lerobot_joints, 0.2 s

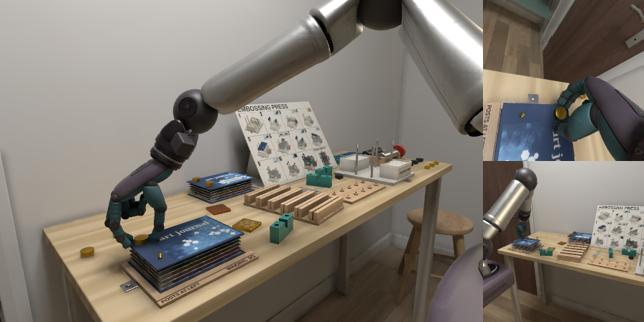R joints 21 46 52 93 -22 28 -29, 569 219 63, -1 -3 -100, 53 85 -3, 31, tips 15 24 124, 24 70 126, 6 69 125, -10 40 66, -21 39 60. Torso joints 585. Base. Camera 83 433 298, 71 -67 -21, -69 -72 -3
{"j1.pos": 20.5, "j2.pos": 46.2, "j3.pos": 51.6, "j4.pos": 92.9, "j5.pos": -21.8, "j6.pos": 27.6, "j7.pos": -29.1, "grip.pos": 32, "thumb_x.pos": 15.4, "thumb_y.pos": 23.7, "thumb_z.pos": 124.4, "index_x.pos": 23.5, "index_y.pos": 69.9, "index_z.pos": 125.9, "middle_x.pos": 6.1, "middle_y.pos": 68.8, "middle_z.pos": 124.8, "ring_x.pos": -10.1, "ring_y.pos": 40.0, "ring_z.pos": 66.0, "little_x.pos": -21.1, "little_y.pos": 38.9, "little_z.pos": 59.6, "t1.pos": 585.1, "forward.pos": 0.0, "left.pos": 0.0, "turn_left.pos": 0.0}

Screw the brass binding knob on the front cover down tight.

{"j1.pos": 25.2, "j2.pos": 53.6, "j3.pos": 59.8, "j4.pos": 88.3, "j5.pos": -22.3, "j6.pos": 36.3, "j7.pos": -43.6, "grip.pos": 33, "thumb_x.pos": 15.1, "thumb_y.pos": 24.0, "thumb_z.pos": 124.6, "index_x.pos": 23.7, "index_y.pos": 69.8, "index_z.pos": 125.5, "middle_x.pos": 6.2, "middle_y.pos": 70.0, "middle_z.pos": 125.4, "ring_x.pos": -10.2, "ring_y.pos": 40.1, "ring_z.pos": 65.9, "little_x.pos": -20.8, "little_y.pos": 38.8, "little_z.pos": 59.7, "t1.pos": 585.1, "forward.pos": 0.0, "left.pos": 0.0, "turn_left.pos": 0.0}
